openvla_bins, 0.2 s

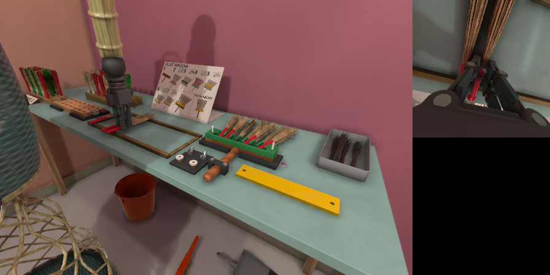R -350 -61 815, -2 90 44, 83 26 -49, 16. Base. Camera 355, 2 -89 -45

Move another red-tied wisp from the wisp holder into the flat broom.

130 118 122 128 128 128 29 128 128 128
